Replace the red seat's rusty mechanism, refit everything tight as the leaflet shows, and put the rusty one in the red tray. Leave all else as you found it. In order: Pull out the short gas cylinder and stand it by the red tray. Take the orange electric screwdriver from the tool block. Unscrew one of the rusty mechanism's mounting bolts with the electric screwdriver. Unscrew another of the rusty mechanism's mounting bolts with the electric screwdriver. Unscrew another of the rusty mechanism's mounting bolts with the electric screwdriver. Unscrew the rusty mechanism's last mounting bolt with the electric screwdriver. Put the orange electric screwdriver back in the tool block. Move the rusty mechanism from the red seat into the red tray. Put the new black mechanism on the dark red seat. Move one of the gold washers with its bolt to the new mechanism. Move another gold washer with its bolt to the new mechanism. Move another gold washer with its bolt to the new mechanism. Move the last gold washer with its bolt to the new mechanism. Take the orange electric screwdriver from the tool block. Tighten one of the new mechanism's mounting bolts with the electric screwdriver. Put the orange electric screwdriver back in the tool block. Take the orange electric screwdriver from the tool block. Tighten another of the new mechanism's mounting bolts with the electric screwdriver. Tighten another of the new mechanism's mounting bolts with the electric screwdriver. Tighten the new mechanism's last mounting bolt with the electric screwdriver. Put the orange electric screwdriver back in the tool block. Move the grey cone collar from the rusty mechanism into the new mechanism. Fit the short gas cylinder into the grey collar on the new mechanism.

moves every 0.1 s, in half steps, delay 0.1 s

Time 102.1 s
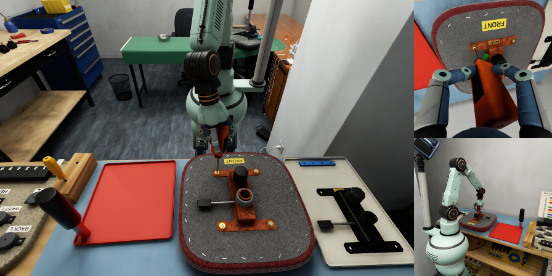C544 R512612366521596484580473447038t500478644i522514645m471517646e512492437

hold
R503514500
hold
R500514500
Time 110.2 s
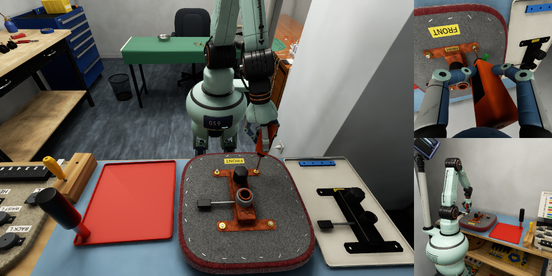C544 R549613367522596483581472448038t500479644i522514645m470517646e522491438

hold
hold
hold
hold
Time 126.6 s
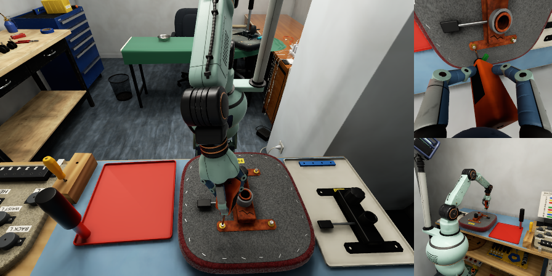C544 R514612316521596482580472447038t500479644i521514645m470516646e510513404

R500518500
hold
R499518502
hold
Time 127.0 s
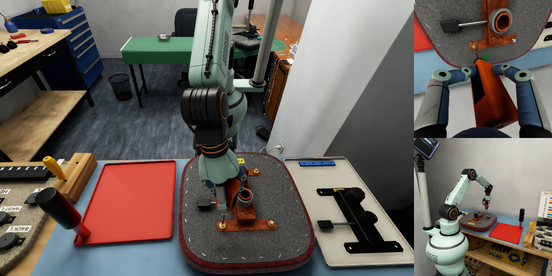C544 R514612316521596481580472447038t500479644i521515645m470516646e510513404

R502518501
hold
hold
hold
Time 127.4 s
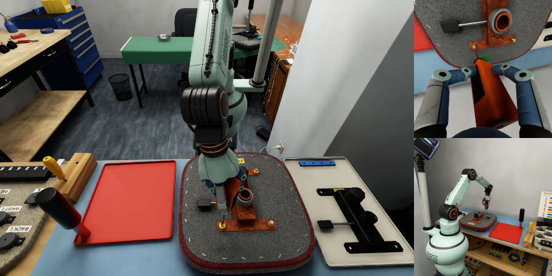C544 R514611316521596481580472447038t500479644i521514645m470516646e510512405

hold
hold
R500518500
R500516500
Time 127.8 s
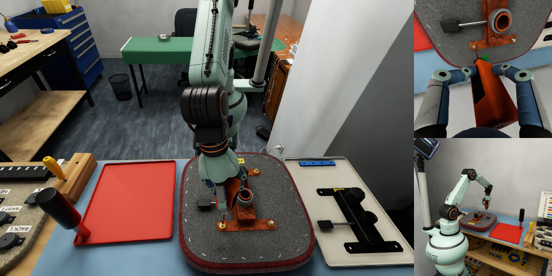C544 R514611316521596481580472447038t500479644i521515645m470516646e510512405

hold
hold
R502516501
hold
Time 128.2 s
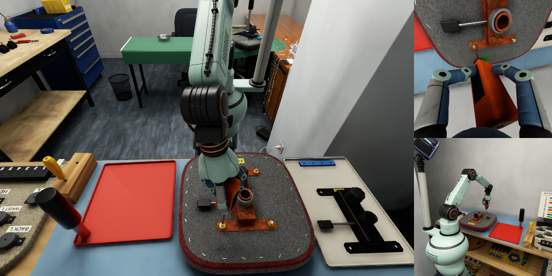C544 R514611316521596482580472447038t500479644i521514645m470516646e510512405

hold
hold
hold
hold
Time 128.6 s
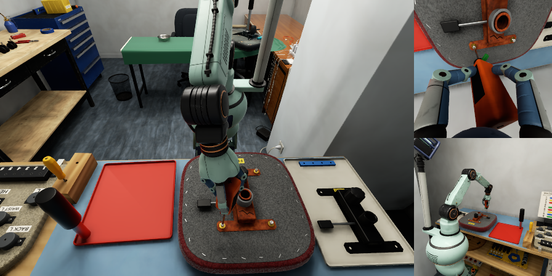C544 R514611316521596482580472447038t500479644i521514645m470516646e510512405

hold
hold
hold
hold
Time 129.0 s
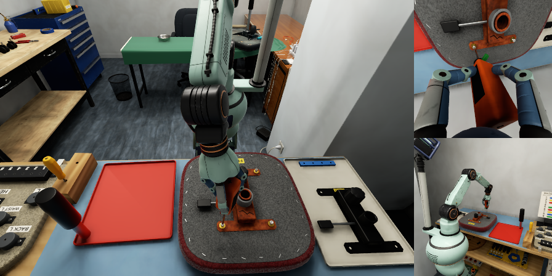C544 R514611316521596482580472447038t500479644i521514645m470516646e510512405

hold
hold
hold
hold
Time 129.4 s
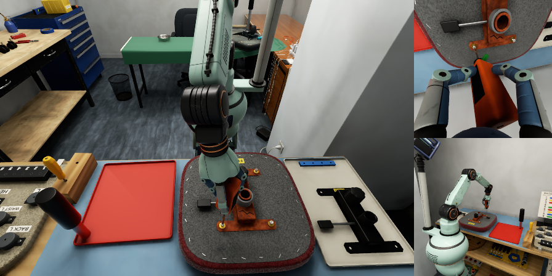C544 R514611316521596482580472447038t500479644i521514645m470516646e510512405

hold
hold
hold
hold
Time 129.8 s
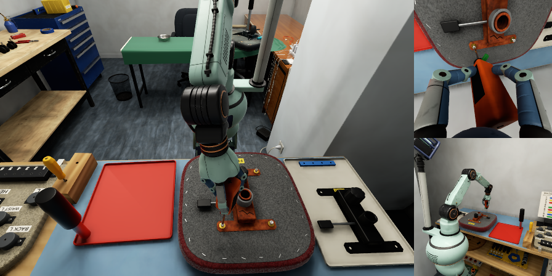C544 R514611316521596482580472447038t500479644i521514645m470516646e510512405

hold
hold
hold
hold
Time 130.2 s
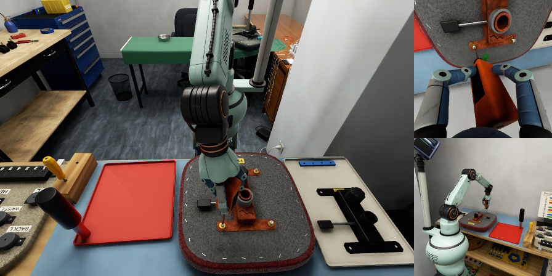C544 R514611316521596482580472447038t500479644i521514645m470516646e510512405

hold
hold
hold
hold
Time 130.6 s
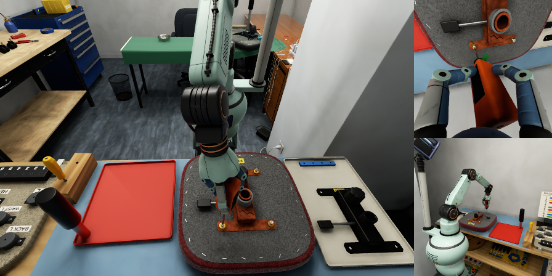C544 R514611316521596482580472447038t500479644i521514645m470516646e510512405

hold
R500512500
R500484500
R495458503
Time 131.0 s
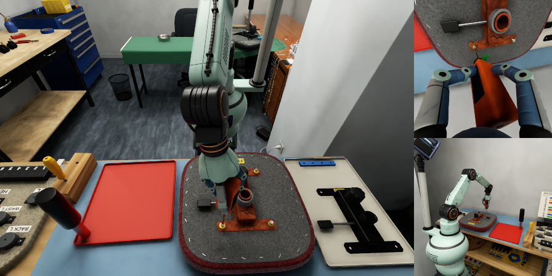C544 R514611316521596482580473447038t500478644i522514645m470516646e510512405

R462456518500508500500
R424474535500516500500
R400492545500520500500
R398498545500520500500
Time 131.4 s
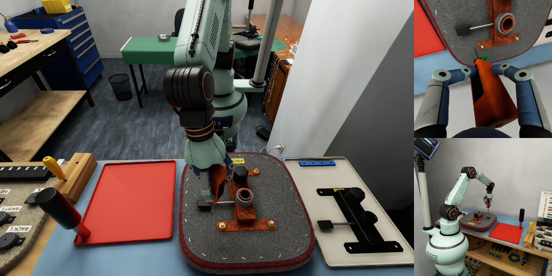C544 R503604321520596481576473441038t500478644i522513645m470516646e508508410

R399500546502520501500
R399500546502520501500
R399500546500520500500
R399500546500520500500
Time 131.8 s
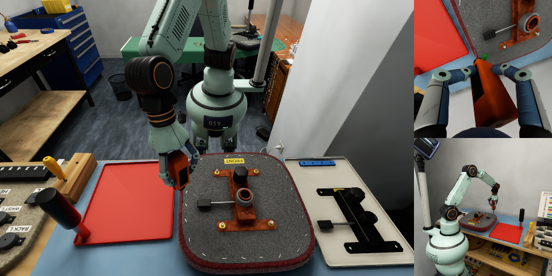C544 R481604331517596478566473430038t500478644i522513645m470516646e500505416

R396500546502520501500
R399500546502520501500
R399502546502522501500
R399502546502522501500
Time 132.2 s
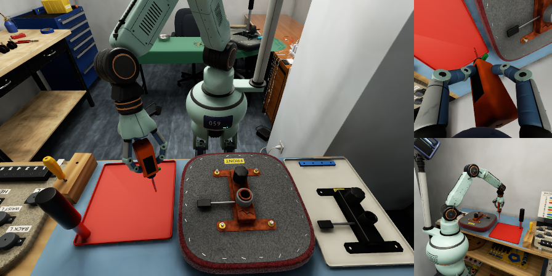C544 R458604341513596476555473421038t500478644i522513645m470516646e492504421

R400500545502520501500i470484482m532482483
R400500545500520500500
R402500543499520502500
R400500545500520503500
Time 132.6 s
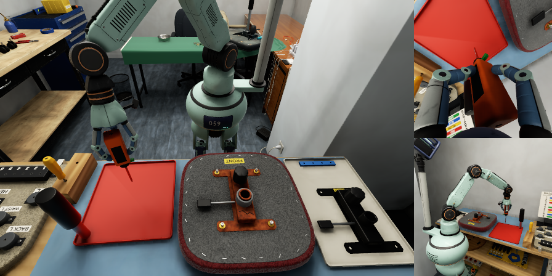C544 R436605351510596474542472413038t500478644i521514645m470515646e484505424

R402500546502520501500
R399498546500522500500
R398500545500522500500
R400500545500520503500
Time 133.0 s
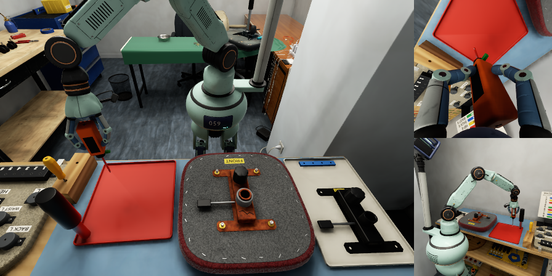C544 R414605361506596473528473408038t500478644i521514645m470515646e474508426

R399500546500520503500
R402500543500520500500
R406500541500520500500
R414500538499518502500
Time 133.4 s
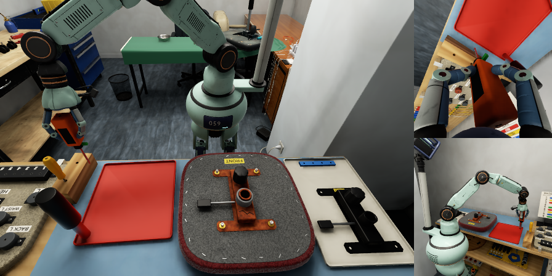C544 R392605370502596473513473405038t500478644i521514645m470515646e463514429

R432498532500514503500
R448498525502512501500
R463498516500508500500
R473500511499506502500
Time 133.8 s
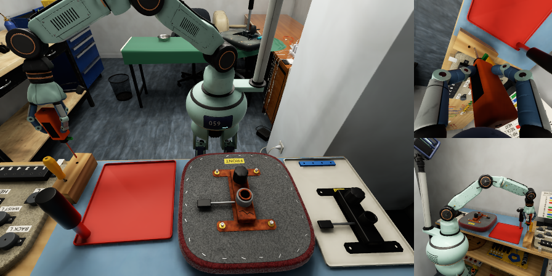C544 R378605377499596473504473404038t500478644i521514645m470515646e455521431

R486500507
hold
hold
hold
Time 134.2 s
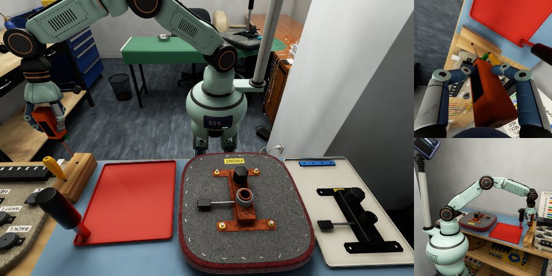C544 R376605378498596473502473404038t500478644i521514645m470515646e453523432

hold
Rm533484483
R499508502
R499526504499496502500
R499538504
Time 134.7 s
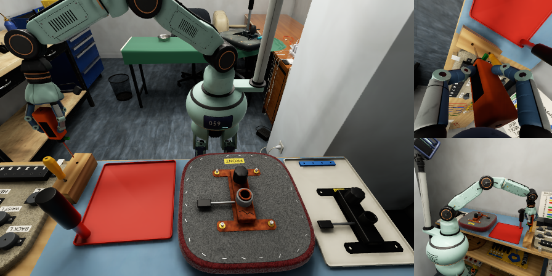C544 R376607378498596473503473404038t500478644i521514645m470515646e453523432

R497532503500498503500
R499526502
R502524501
R502528501
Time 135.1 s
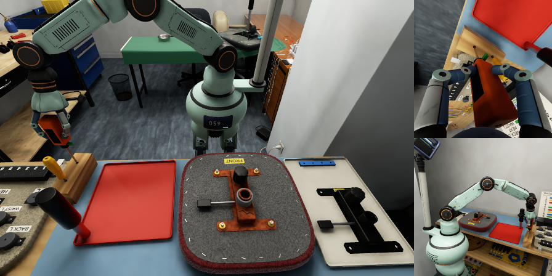C544 R375614379497596473505473404038t500478644i521514645m470515646e451525431

R502536501
R500544500
R500550500
R500544500
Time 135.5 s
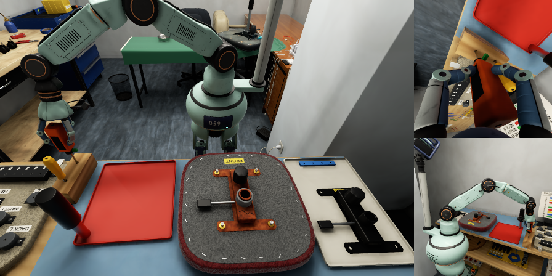C544 R375624379497596473505473404038t500478644i521514645m470515646e449528430

R502534501
R502522501
hold
R500500500
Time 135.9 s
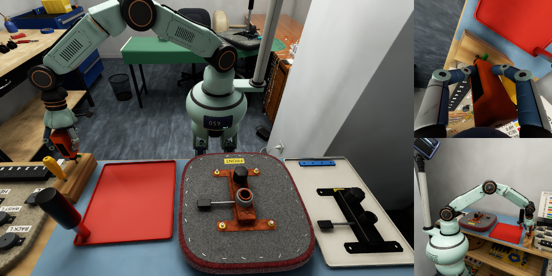C544 R375631379497596473505473404038t500478644i521514645m470515646e448531429

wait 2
Rt500512495i484491493m518492494
Rt500501500i499500500m501500500
Rt500498500i502501500m498501500
R500500500t500496500i503502500m497502500
Rt500487500i510505500m492505500
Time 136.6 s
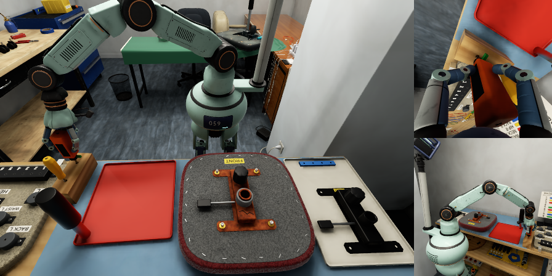C544 R375630379497596473505473404043t500475645i524515646m467516646e448531429

Rt500482501i515508500m489508500
Rt500486501i512506500m494505500
Ri506503501m501501500
Rt500498501
